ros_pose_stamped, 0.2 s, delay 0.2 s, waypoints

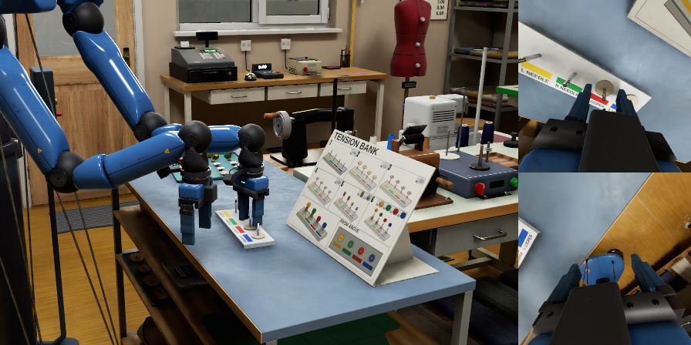R 556 -139 102, 0 0 -100, 0 -100 0, 94. L 609 118 45, 0 0 -100, 83 -56 0, 47. Base. Camera 1058 -1392 652, -26 92 -29, 96 27 1
right_pose: {position: {x: 0.5556, y: -0.1394, z: 0.1022}, orientation: {x: 1.000, y: 0.000, z: 0.000, w: 0.000}}
right_gripper: {position: 0.0940}
left_pose: {position: {x: 0.6089, y: 0.1176, z: 0.0452}, orientation: {x: -0.882, y: -0.471, z: 0.002, w: 0.001}}
left_gripper: {position: 0.0469}
base: {forward: 0.0000, left: 0.0000, turn_left: 0.000}

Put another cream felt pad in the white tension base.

right_pose: {position: {x: 0.5554, y: -0.1396, z: 0.1025}, orientation: {x: 1.000, y: 0.000, z: 0.000, w: 0.000}}
left_pose: {position: {x: 0.5892, y: 0.1567, z: 0.0924}, orientation: {x: -0.882, y: -0.471, z: 0.001, w: -0.002}}
